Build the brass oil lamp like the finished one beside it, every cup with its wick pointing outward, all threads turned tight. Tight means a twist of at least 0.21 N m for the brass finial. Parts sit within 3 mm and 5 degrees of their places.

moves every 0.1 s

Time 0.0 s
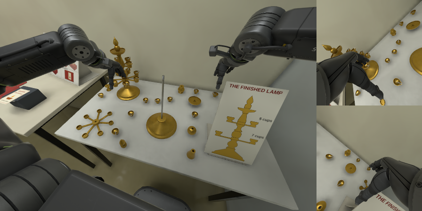C546 R564556341500600500532500595080t513490603i518589604m503590605r489590602l476588586e602507258 L459565353500600500468500405081t513510603i518411604m503410605r489410602l476412586e390536288

R501499499 L501499499
R500498499 L501498499
R500494499e500495501 L500494499e501494501
R500488498e500489501 L500487498e500488500
R501481498e500481501 L500480498e500480500
R501474498e500476500 L501474498e501474501
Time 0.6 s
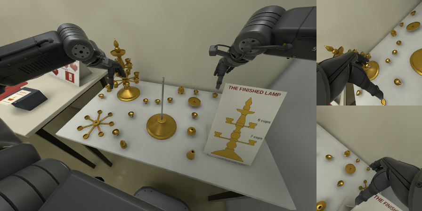C546 R564556341500600500532500595080t513490603i518589604m503590605r489590602l476588586e602507258 L459564353500600500468500405081t513510603i518411604m503410605r489410602l476412586e390536288

R501468499e499473500 L501468499e501471501
R500467499e499472500 L501467499e501470501
R500468499e499472500 L500467499e501470501
R500471499e500473501 L500471499e501471501
R501472499e500473501 L500472499e501472501
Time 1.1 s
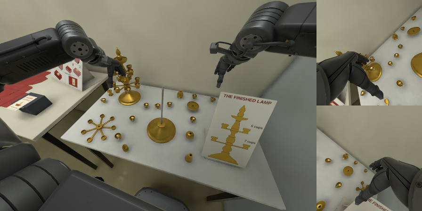C546 R563554341500600500532500595080t513490603i518589604m503590605r489590602l476588586e602507258 L459563353500600500468500405081t513510603i518411604m503410605r489410602l476412586e390535288

R501472498e500473501 L501472498e501472501
R501471498e500473500 L501471498e501471501
R501472498e500473501 L501471498e501472501
R501471499e500473501 L501471499e501471501
R501473499e500473501 L500473499e500472501
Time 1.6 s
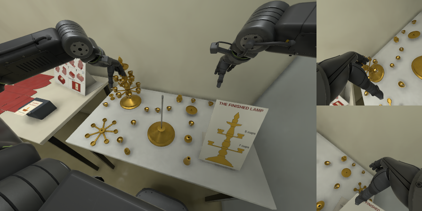C546 R564554341500600500532500595080t513490603i518589604m503590605r489590602l476588586e602507258 L459563353500600500468500405081t513510603i518411604m503410605r489410602l476412586e390535288

R501473499e500473501 L500472499e500471500
R500473498e500473501 L500472498e500471500
R500471498e500472501 L501470498e501471501
R500470498e500472501 L501470498e501470501
R501471499e500472501 L501471499e501470501
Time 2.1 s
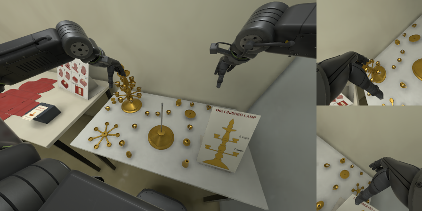C546 R563555341500600500532500595080t513490603i518589604m503590605r489590602l476588586e602507258 L459563353500600500468500405081t513510603i518411604m503410605r489410602l476412586e390535288

R501471499e500472501 L501471499e501470501
R501471499e500472501 L501471499e501471501
R501473498e500472501 L501473498e500472501
R501478498e500474502 L500477498e500474500
R501484498e500481502 L500484498e500480500
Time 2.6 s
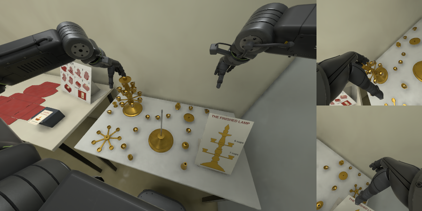C546 R564555341500600500532500595080t513490603i518589604m503590605r489590602l476588586e602507258 L459564353500600500468500405081t513510603i518411604m503410605r489410602l476412586e390536288

hold
hold
hold
hold
B501500499
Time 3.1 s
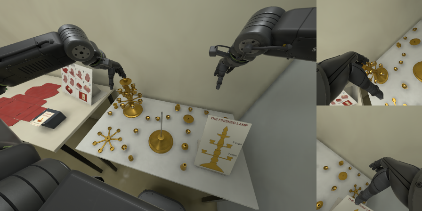C546 R564556341500600500532500595080t513490603i518589604m503590605r489590602l476588586e602507258 L459565353500600500468500405081t513510603i518411604m503410605r489410602l476412586e390536288

R500499498 B508501491
B519502479
B531503467
B541504457
B548504450
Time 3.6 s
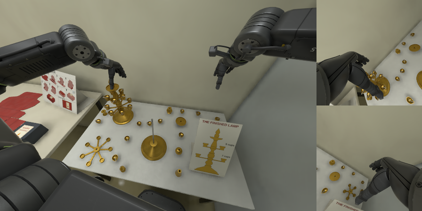C546 R564556342500600500532500595080t513490603i518589604m503590605r489590602l476588586e601508258 L459565353500600500468500405081t513510603i518411604m503410605r489410602l476412586e389536284

B551504447
L502498498 B551503447
B547503451
B540503458
B530503468
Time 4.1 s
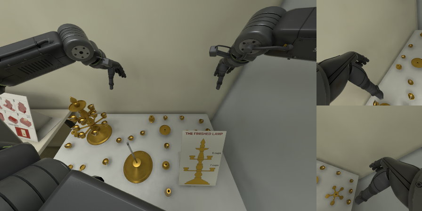C546 R563557341500600500532500595080t513490603i518589604m503590605r489590602l476588586e601507256 L459565352500600500468499405081t513510603i518411604m503410605r489410602l476412586e388536284

B518502480
hold
hold
hold
hold
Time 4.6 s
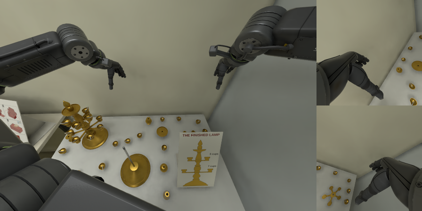C546 R563556341500600500532500595080t513490603i518589604m503590605r489590602l476588586e603507258 L459564353500600500468500405081t513510603i518411604m503410605r489410602l476412586e390536289

hold
hold
hold
hold
hold
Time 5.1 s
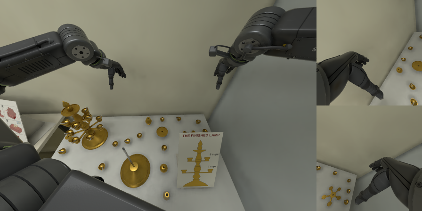C546 R563556341500600500532500595080t513490603i518589604m503590605r489590602l476588586e602507258 L459565353500600500468500405081t513510603i518411604m503410605r489410602l476412586e390536288

hold
Li501500500r500511501l500503502
L501500500m501500500r500539494l501520506
R501500499 Li502500500m502500500r501552474l505547495
Lr502541458l506551471
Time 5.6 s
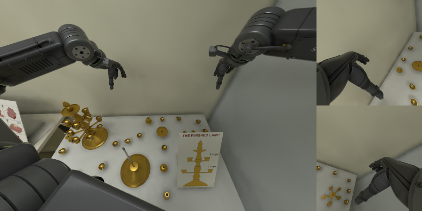C546 R563556341500600500532500595080t513490603i518589604m503590605r489590602l476588586e602507258 L459565353500600500468500405081t513510603i519411604m505410605r491457587l480448589e390536288

Lr502519461l504532461
Lr501503478l501509470
Lr501500492l500500489
Lt500499500i500503501m500501500l500499495
L507506505499498500500t500494501i500508501m500507500r500500499
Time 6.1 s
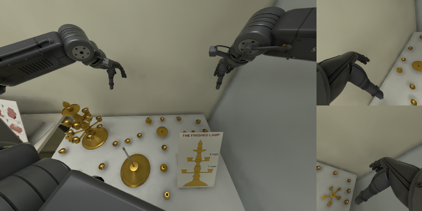C546 R564556341500600500532500595080t513490603i518589604m503590605r489590602l476588586e602507258 L459565353500600500468500405081t513510603i520413605m505411605r492466556l482467551e390536288

L516517515498496499500t500490501i500507501m500511500e513490517
L523532523497493497500i500505500m500505500e519491525
L527547526497491496500i500503500m500505500e522498530
L525559524497490495500t500492501i500504500m500503500r500500499e520510530
L521566519497489495500t499500500i500501500m500502500r500501500
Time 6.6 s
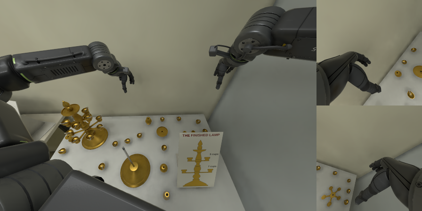C546 R564556341500600500532500595080t513490603i518589604m503590605r489590602l476588586e602507258 L467580362504600495478496403063t513498605i520422605m505421605r492466555l482467550e396534297

L516570515497489494500t500501500r500501500
L513572511497489493500r500500501
L510573509497489493500
L508574507498489492500r500499500
L505574506499489491500
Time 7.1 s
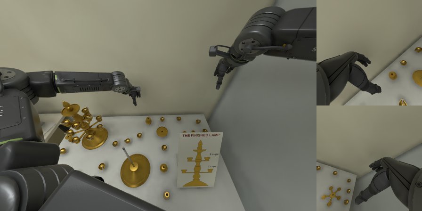C546 R563556341500600500532500595080t513490603i518589604m503590605r489590602l476588586e602507258 L472609367514599492492493401066t513500605i520421605m505421605r492466556l482467550e403541306

L504575505500490490500
L503575505501492489500
L502575505502493489500
L502574506504495488500
L501574507505497488500
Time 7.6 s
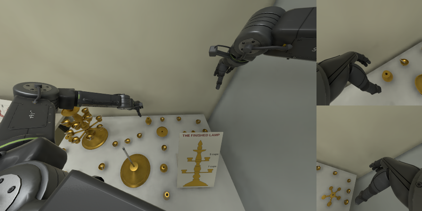C546 R563556341500600500532500595080t513490603i518589604m503590605r489590602l476588586e602507258 L474639370529596495501495400066t513500605i520421605m505421605r492466556l482467550e408555311

L501569508506498488500
L501561509506499489500
L501544506504500492500
L500526503503500495500
L500511500
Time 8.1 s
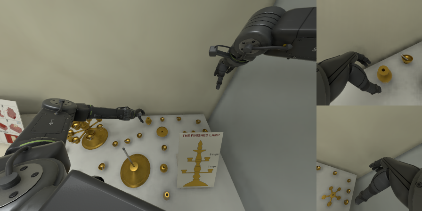C546 R563556341500600500532500595080t513490603i518589604m503590605r489590602l476588586e602507257 L475659374540591500502499400066t513500605i520421605m505421605r492466556l482467550e413572311

hold
hold
L500499499
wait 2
L500498498
hold
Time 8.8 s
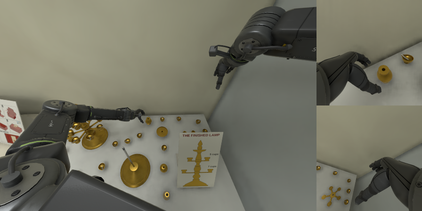C546 R563556341500600500532500595080t513490603i518589604m503590605r489590602l476588586e602507258 L475659374541591501502500400066t513500605i520421605m505421605r492466556l482467550e413573310

hold
hold
L508507500
L515515502e519511508
L521524503
L523528504
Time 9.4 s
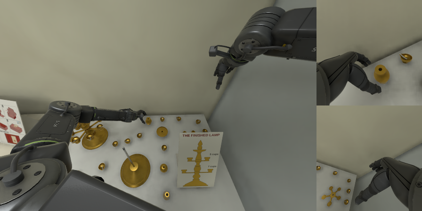C546 R563556341500600500532500595080t513490603i518589604m503590605r489590602l476588586e602507258 L478663374541591501502500400066t513500605i520421605m505421605r492466556l482467550e417576312

L521528503
L516524501
L510516499
L505508499
hold
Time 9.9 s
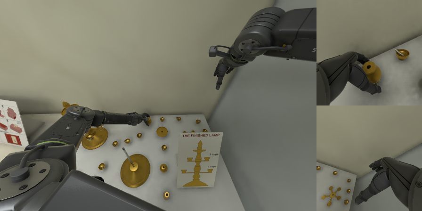C546 R563557341500600500532500595080t513490603i518589604m503590605r489590602l476588586e602507258 L484672375541591501502500400066t513500605i520421605m505421605r492466556l482467550e424584313

hold
hold
Lt500497500i500502500m500503500
Lt500495500i500504500m500505500
Li500504500m500505500
Lt500495500i500504500m500505500
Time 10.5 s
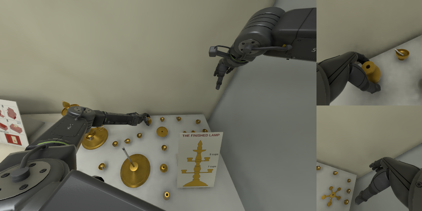C546 R563557341500600500532500595080t513490603i518589604m503590605r489590602l476588586e602507258 L484673375541591501502500400059t513496605i520424605m505425605r492466556l482467550e425584313

Lt500496500i500505500m500505500
Lt500496500m500505500
Lt500496500i500504500m500505500
Lt500496500i500505500m500505500
Lt500501500i500505500m500505500
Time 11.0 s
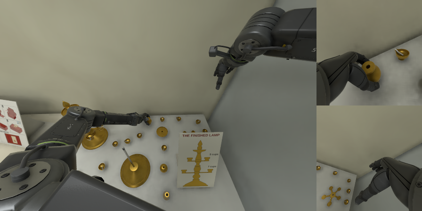C546 R563557341500600500532500595080t513490603i518589604m503590605r489590602l476588586e602507258 L484673375541591501502500400047t513492605i520431605m505433605r492466556l482467550e425584313

Lt500501500i500505500m500505500
Li500505500m500505500
Li500505500m500505500
Li501500500m500505500
L500499498t500499500i500501500m500501500
Lt500488499i499505499m500504498r500500499l501500499
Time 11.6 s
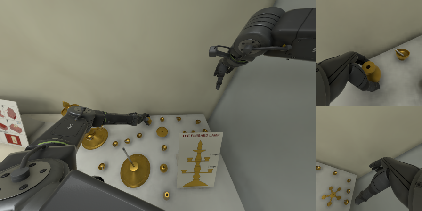C546 R563557341500600500532500595080t513490603i518589604m503590605r489590602l476588586e602507258 L484673375541591501502500400043t513493605i520435606m505440606r492466556l482467550e425584312

Lt501478497i499511498m500509496r500500497l501500498
L500498499t502472494i499515497m500513495
L500493499l500500498
L500485498t502472493i498516496m500515495r500500498l500500498
L500472492500501500500t502473494r500500498
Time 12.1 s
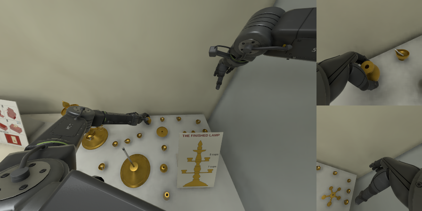C546 R563557341500600500532500595080t513490603i518589604m503590605r489590602l476588586e602507257 L484671375541591501502500400036t512488604i521438605m505441605r492466552l482467547e424583312

L501460485500503500500m499515495r500500498l501499498
L501447475500506500500r500500498e471463499
L502441467500509499500e467459495
L503438460500512499500t503473494r500500498l500500498e466458491
L505439456500513499500e467461487
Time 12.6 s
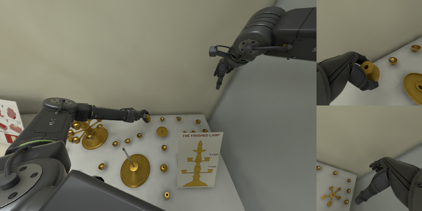C546 R563556341500600500532500595080t513490603i518589604m503590605r489590602l476588586e602507257 L485652366541591498494501400036t512488604i520438605m505441605r492466550l483466545e412570311

L507440454500515499500e471462486
L508442452500517499500r500499498l500499499
L510443451500520499500
L511445450499522499500
L511449450499524499500
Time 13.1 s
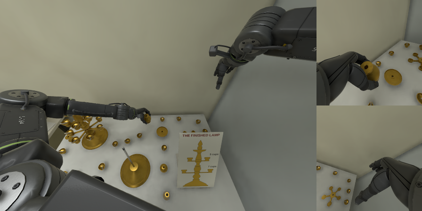C546 R563556341500600500532500595080t513490603i518589604m503590605r489590602l476588586e602507258 L487629347540591490471502404036t512488604i520438605m505441605r492465547l482465543e401556304

L511453452499525499500r499499499
L511458456500526499500e486487485
L510462459500526499500e490491485
L509466462499526499500
L508468465499526499500
